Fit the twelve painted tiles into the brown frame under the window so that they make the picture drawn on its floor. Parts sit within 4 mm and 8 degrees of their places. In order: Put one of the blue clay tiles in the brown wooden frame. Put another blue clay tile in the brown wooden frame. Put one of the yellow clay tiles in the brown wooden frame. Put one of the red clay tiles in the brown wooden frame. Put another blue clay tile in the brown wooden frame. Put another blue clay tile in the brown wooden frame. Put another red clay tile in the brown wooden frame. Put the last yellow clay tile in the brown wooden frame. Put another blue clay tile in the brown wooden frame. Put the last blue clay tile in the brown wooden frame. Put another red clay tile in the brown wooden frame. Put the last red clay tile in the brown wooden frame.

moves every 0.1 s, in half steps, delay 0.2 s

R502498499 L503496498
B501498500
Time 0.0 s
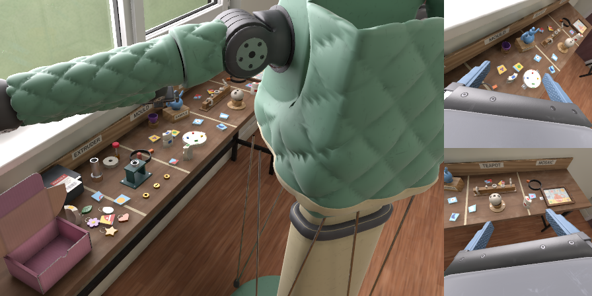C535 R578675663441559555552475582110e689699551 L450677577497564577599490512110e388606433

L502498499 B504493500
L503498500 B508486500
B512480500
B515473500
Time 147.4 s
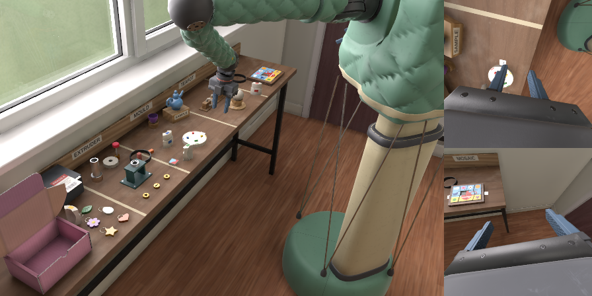C535 R663675771441559555552475582110e774699660 L504704609491600500586508449044e485572512

L444506392499496498500
L443510398
L442514396502496499500
L442518401500496497500e526468481
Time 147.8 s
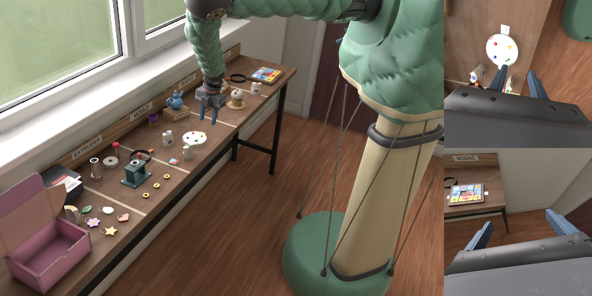C535 R663675771441559555552475582110e774699660 L490705584491600499587507451044e498558497

L442520411502494496500e516480491
L444526419502494496500e503488500
L448532431502494496500e492500509
L452536446501494494500
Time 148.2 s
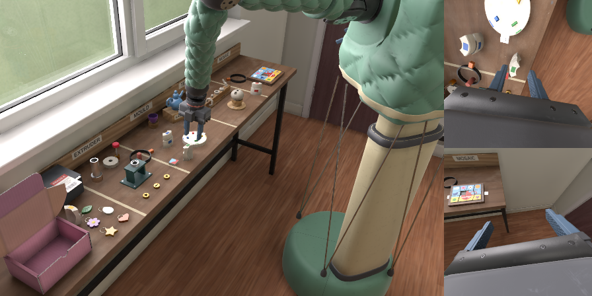C535 R663675771441559555552475582110e774699660 L477710564494600500589505454044e502553494

L458540464501492494500
L463542481499492496500
L473538498500492497500
L484528505499494498500
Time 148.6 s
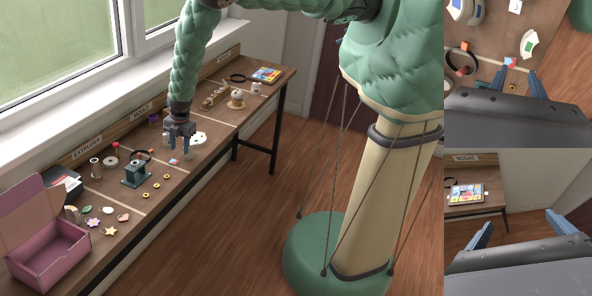C535 R663675771441559555552475582110e774699660 L467719554498600500591502459044e497556499

L491516504499496498500
L497506502
hold
hold
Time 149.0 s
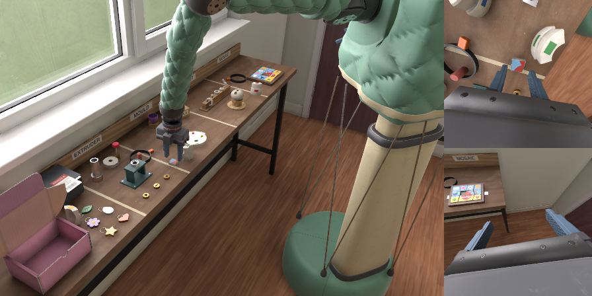C535 R663675772441559555552475582110e774699660 L463725555500600500593500462044e494559502

hold
hold
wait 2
L504496502
hold
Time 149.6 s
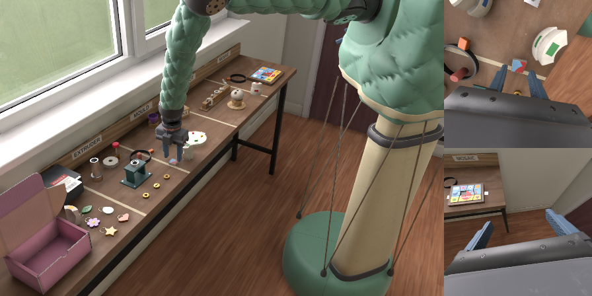C535 R663675771441559555552475582110e774699660 L463725555500600500593500462044e493560503

hold
hold
L503508500
L503518500501498502500
L503520500
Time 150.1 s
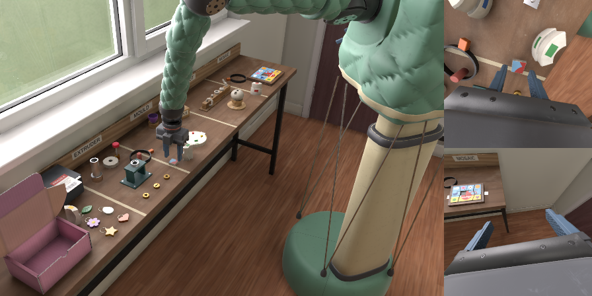C535 R663675771441559555552475582110e774699660 L463725555500600500593500462044e493560503

L502516499
L502508499e494514505
L503502498
hold
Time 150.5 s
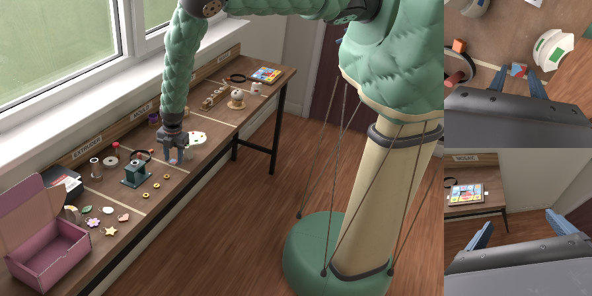C535 R663675772441559555552475582110e774699660 L463730556500600500593500463044e491563505

hold
L502496499498500501481
hold
L503496500500500500500
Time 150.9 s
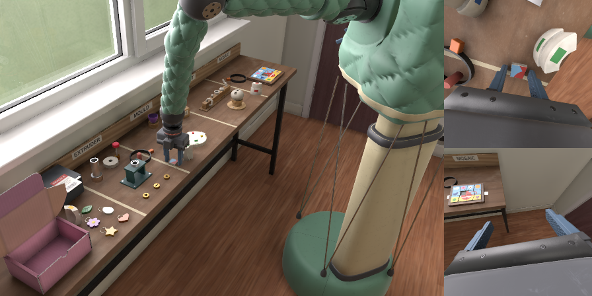C535 R663675771441559555552475582110e774699660 L463730555499600500593501463044e491563505

hold
hold
L502498499500500500495
hold
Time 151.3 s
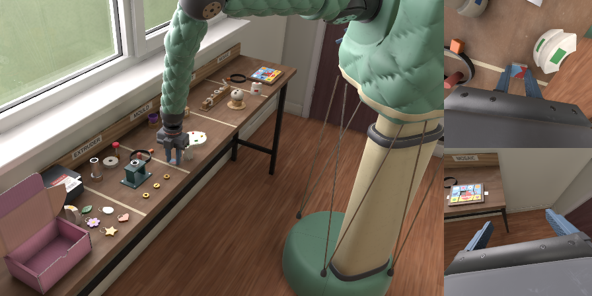C535 R663675771441559555552475582110e774699660 L463730555499600500593500463029e491563505

hold
L503490500
L503482500
L500466500499500498500
L500450503
L501436512498498497500e525476476
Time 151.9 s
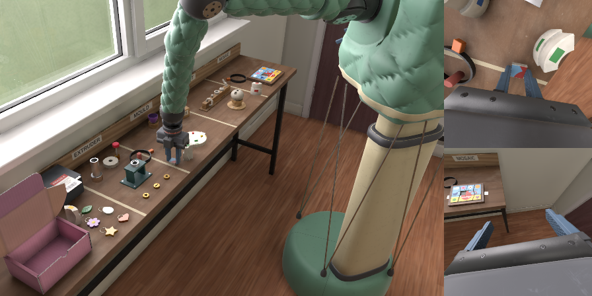C535 R663675772441559555552475582110e774699660 L463729556500600500593500463029e492562504

L505430524496496495500
L513434538496494498500
L523442553494492499500
L532454569494490499500
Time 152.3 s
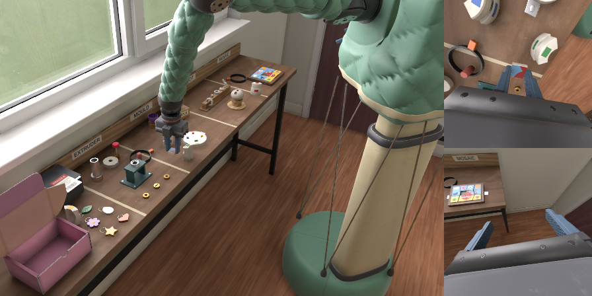C535 R663675771441559555552475582110e774699660 L463717558502600498593497464029e497556499

L540460583494488499500e487514510
L546468588496486501500e482524513
L550472593498484501500e475530524
L554480597498482501500e467536533
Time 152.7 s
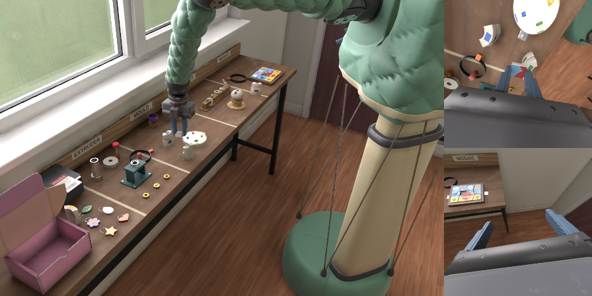C535 R663675772441559555552475582110e774699660 L470706575503600493596496473029e496557500

L553484600498480501500e462544539
L556488601498480501500
L556490598500480500500
L556494598503478500500
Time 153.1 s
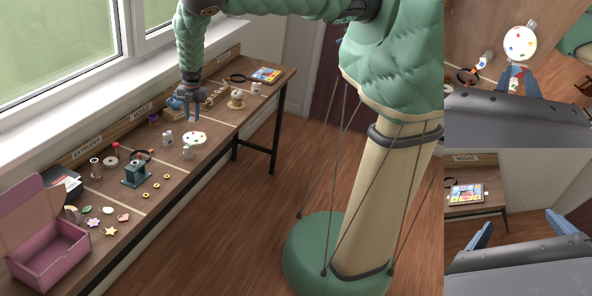C535 R663675771441559555552475582110e774699660 L480703593503600492599496484029e491562505

L556496601503476500500
L555496599503476500500
L556496601503476500500
L559498601503476500500
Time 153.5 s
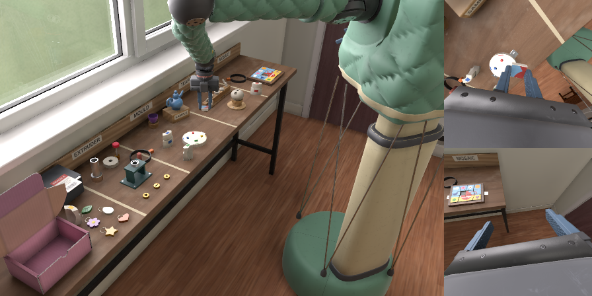C535 R663675772441559555552475582110e774699660 L492702614504600493600497501029e482572517

L556500601504476499500
L555500596504476499500
L556500601504474499500
L556500601503476500500
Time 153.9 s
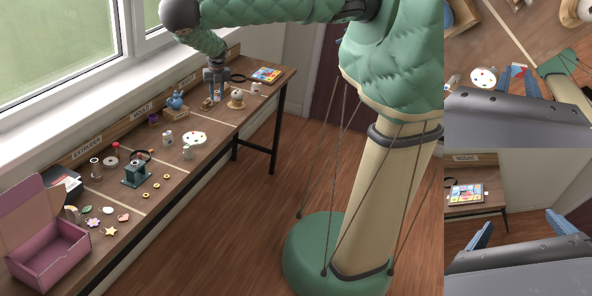C535 R663675772441559555552475582110e774699660 L503702635505600496598496518029e474583532

L556502601503476500500e474556602
L557502602504476499500e479552608
L556502601504476499500e485550609
L556504598503476500500e490554610
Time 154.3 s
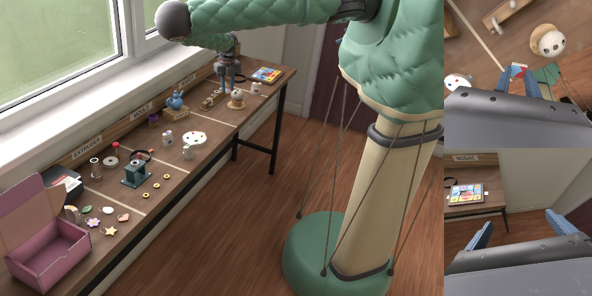C535 R663675772441559555552475582110e774699660 L515703657505600499593495536029e468595552

L555506596503476500500e496552611
L556508598503478500500e502552616
L554510597503478500500e507550612
L555514599503478500500e512548616
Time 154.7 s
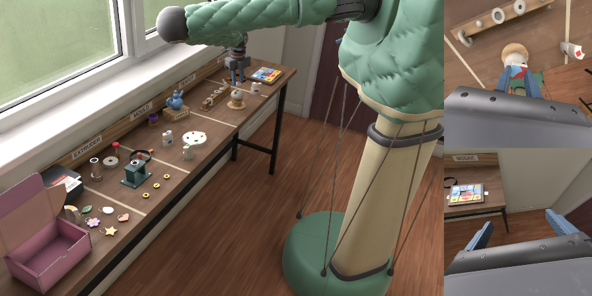C535 R663675772441559555552475582110e774699660 L528705681506600502584494554029e466608580

L554516597501480502500e518550614
L553516600501480502500e524550615
L552518599501480502500e530546613
L550518595501482502500
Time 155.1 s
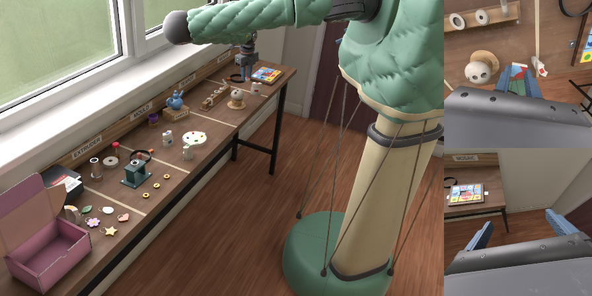C535 R663675772441559555552475582110e774699660 L538708700505600504576494565029e469616598

L552520599501482502500
L550524595500484503500
L550524595498486504500
L549524591498486504500
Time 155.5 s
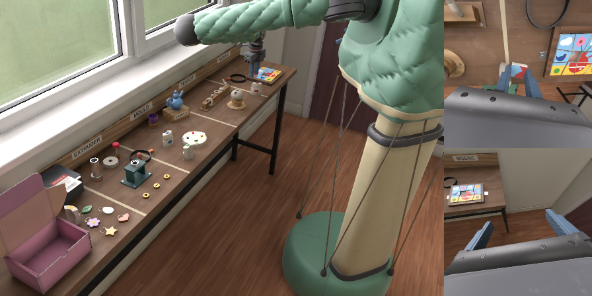C535 R663675772441559555552475582110e774699659 L550713724503600504565495576029e478627626

L546524588498488504500e558530599
L541522577497490502500e555522589
L536518571497492502500
L525514554500494503500
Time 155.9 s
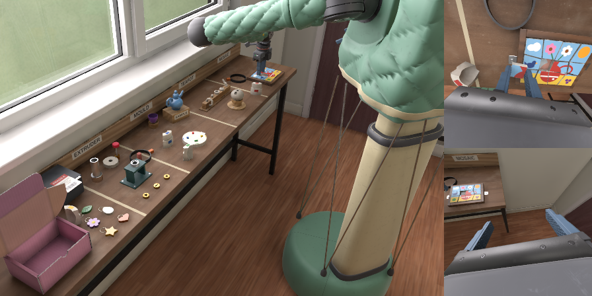C535 R663675772441559555552475582110e774699659 L559719741501600502558498581029e487632641

L519508538500496503500
L510504520
L504500509500498500500
hold
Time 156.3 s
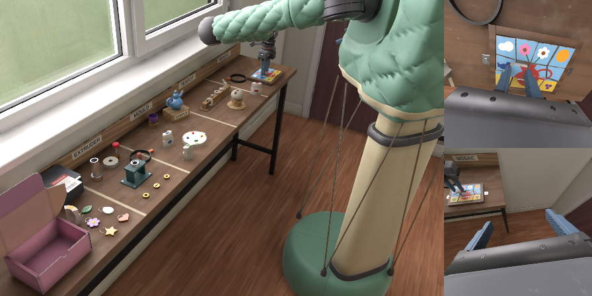C535 R663675772441559555552475582110e774699659 L566723754499600500554501584029e496636653

hold
hold
hold
hold
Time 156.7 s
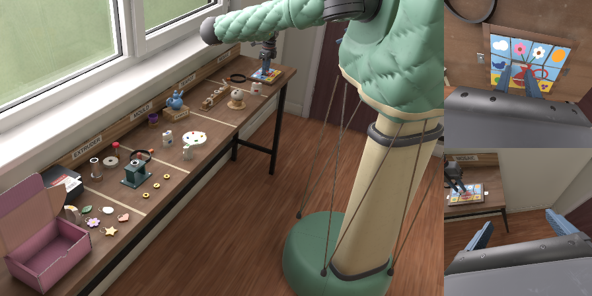C535 R663675772441559555552475582110e774699659 L566723755499600500554501584029e497636655

L496498495
hold
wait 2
L500500497
L500506497
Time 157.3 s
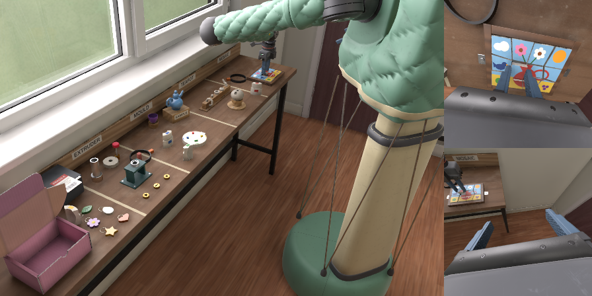C535 R663675772441559555552475582110e774699659 L566723755499600500553501584029e497636654

L500510497
L500512497
L500510497
L500508497
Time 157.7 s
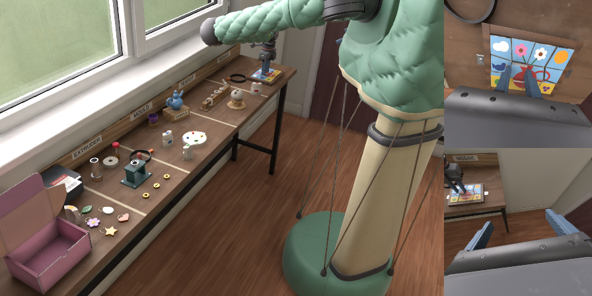C535 R663675772441559555552475582110e774699659 L566725755499600500554501584029e497637654

hold
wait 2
L499498498500502500510
L499498498500502500507
L499498498500500500500
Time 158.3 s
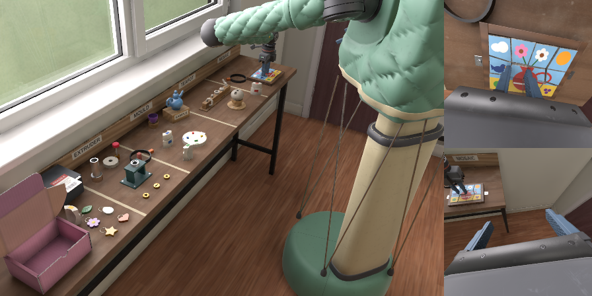C535 R663675772441559555552475582110e774699659 L566727755499600500554501584029e498638654

hold
L500496497
L500486497
L499476496503500500540
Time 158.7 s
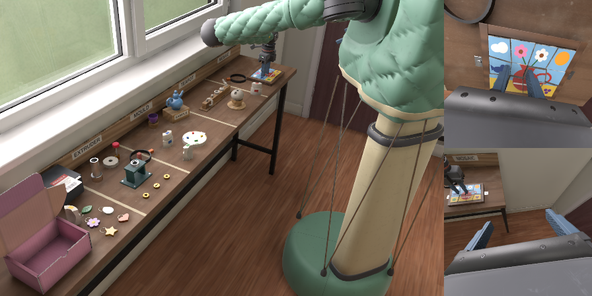C535 R663675772441559555552475582110e774699659 L566727755499600500554501584035e498638654

L502464489518500504540
L504456479532500506540
L506448468539500508540
L506444465540500507520
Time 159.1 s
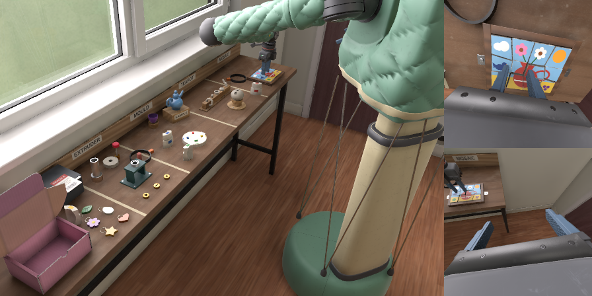C535 R663675772440559555552476582110e774699659 L566723754498600504554497584048e495636652

L506444465540500507500e466490445
L506450468538502507500
L505458471539502508500
L505466476538500507500
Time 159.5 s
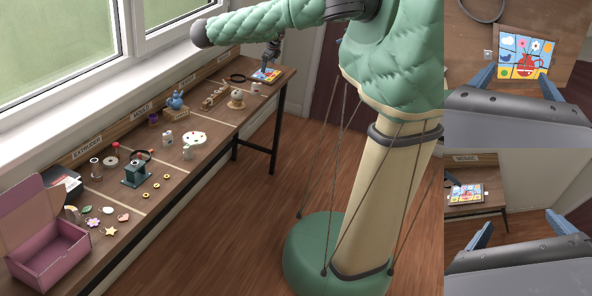C535 R663675771440559555552475582110e774699659 L568710747492593536555474579090e485633637

L504478485525500504500
L501488492514500502500
hold
L500498497503500500500
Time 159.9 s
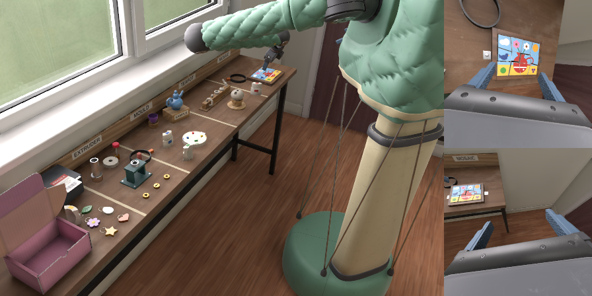C535 R663675771441559555552475582110e774699660 L569704743489582556557459571090e483636628

hold
hold
hold
hold
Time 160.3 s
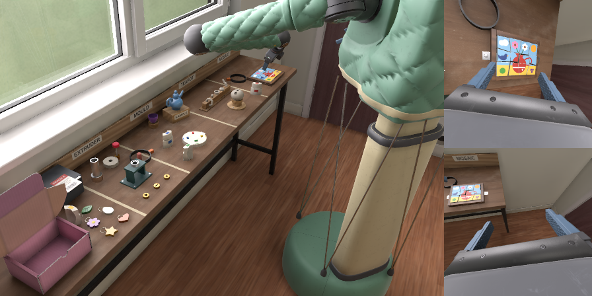C535 R663675772441559555552475582110e774699660 L568704742489581558557457571090e483636628

L502498499
hold
hold
hold
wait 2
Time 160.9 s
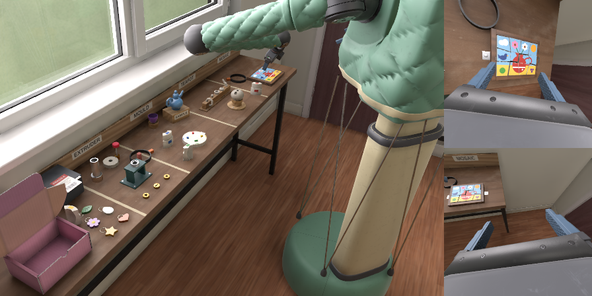C535 R663675772441559555552475582110e774699660 L569704742489581558557458571090e483636628

hold
hold
hold
hold
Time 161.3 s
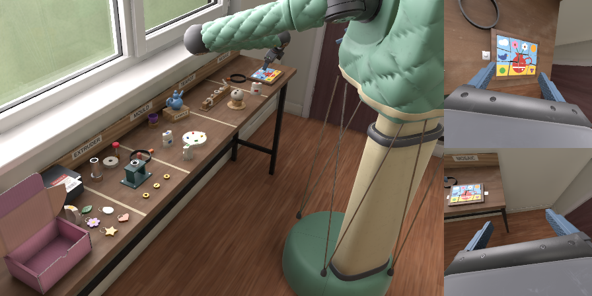C535 R663675772441559555552475582110e774699660 L569704742489581558557458571090e483636628

hold
hold
hold
hold
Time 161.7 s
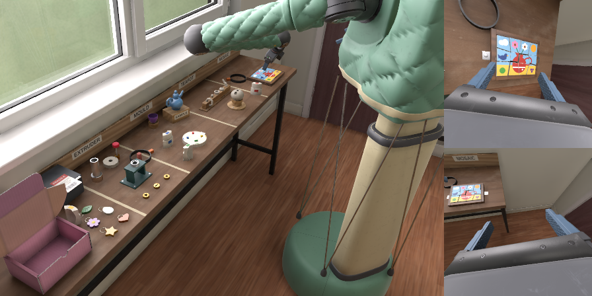C535 R663675772441559555552475582110e774699660 L569704742489581558557458571090e483636628

done
